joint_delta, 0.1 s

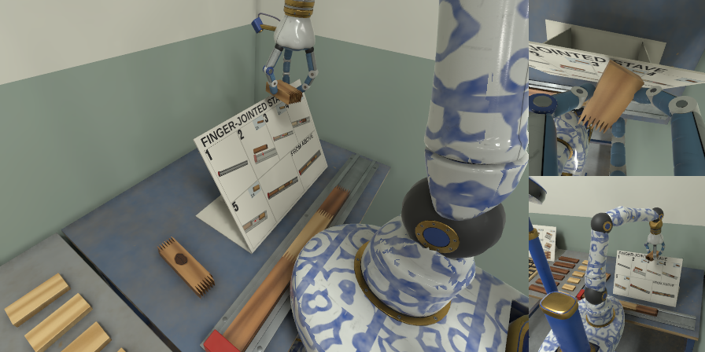R joints 3 14 -25 94 8 72 75, 460 -167 306, 3 3 -100, -26 -97 -3, 49, tips 0 -38 147, 24 17 146, -25 17 145. Torso joints 587. Base. Camera 106 344 556, 47 -59 -66, -76 -65 5

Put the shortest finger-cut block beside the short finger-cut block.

R527496472558505453532485t500510498i500494499m502494499
